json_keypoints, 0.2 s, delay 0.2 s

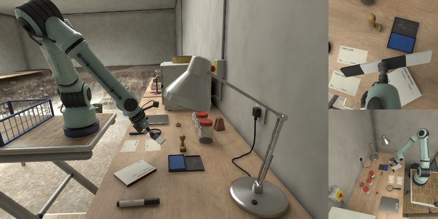R 634 -210 118, 50 15 -85, 46 -88 11, 0. Camera 705 -981 469, -2 96 -29, 100 1 -5
{"arm": {"points": [573.9, -228.3, 220.9, 629.1, -201.0, 117.4, 638.2, -218.7, 119.5]}}

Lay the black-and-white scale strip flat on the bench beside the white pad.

{"arm": {"points": [547.7, -303.7, 217.2, 587.8, -293.2, 104.2, 598.8, -309.4, 108.3]}}
